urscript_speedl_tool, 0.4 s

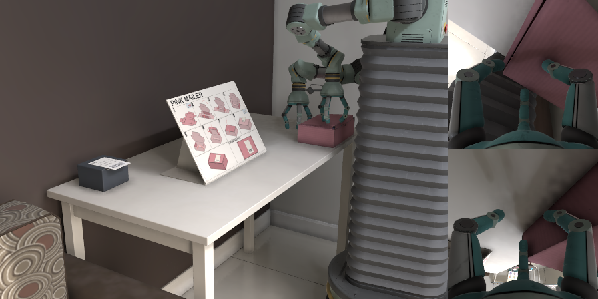R 308 567 2139, -4 97 -26, 85 -10 -52, 74, tips 0 -44 147, 38 25 146, -38 23 147. L 429 508 2024, 0 99 -16, -50 14 85, 69, tips 0 44 147, 38 -22 146, -35 -17 145. Base. Camera 1373, 0 30 95, 100 0 0

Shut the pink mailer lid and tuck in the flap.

speedl(in_tool([0.000, -0.001, 0.001, 0.00, 0.00, 0.00]), a=5) # right
rq_move(124) # right
set_thumb([0.000, 0.000, 0.000]) # right
set_index([0.001, -0.002, -0.001]) # right
set_middle([0.000, 0.000, 0.000]) # right
speedl(in_tool([-0.002, 0.002, 0.016, 0.04, -0.02, 0.00]), a=5) # left
rq_move(132) # left
set_thumb([0.000, -0.004, -0.002]) # left
set_index([0.000, 0.000, 0.000]) # left
set_middle([-0.012, -0.018, 0.003]) # left
set_base([0.000, 0.000, 0.000])
